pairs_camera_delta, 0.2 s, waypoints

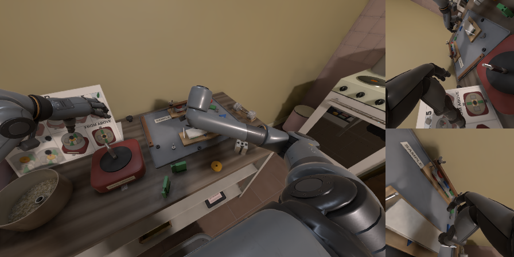R 59 -66 640, 42 51 75, -29 -72 64, 38, tips 17 9 124, 27 83 125, 6 43 74, -13 40 67. L -371 -26 471, -30 31 90, -73 53 -43, 96, tips 17 13 122, 29 -106 123, 6 -107 125, -18 -107 121. Base. Camera 508, 0 -71 -70

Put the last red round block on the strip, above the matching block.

R: position x=+10 y=-40 z=+18 rotation rx=-2.8 ry=-1.6 rz=+8.8 grip=+1 thumb thumb_x=+0 thumb_y=-1 thumb_z=+0 index index_x=+0 index_y=+0 index_z=+0 middle middle_x=+0 middle_y=+0 middle_z=-1 ring ring_x=+0 ring_y=+0 ring_z=+0 | L: position x=+0 y=+0 z=+0 thumb thumb_x=+0 thumb_y=+0 thumb_z=+0 index index_x=+0 index_y=+0 index_z=+0 middle middle_x=+0 middle_y=+0 middle_z=+0 ring ring_x=+0 ring_y=+0 ring_z=+0 | base forward=+0 left=+0 turn_left=+0.0
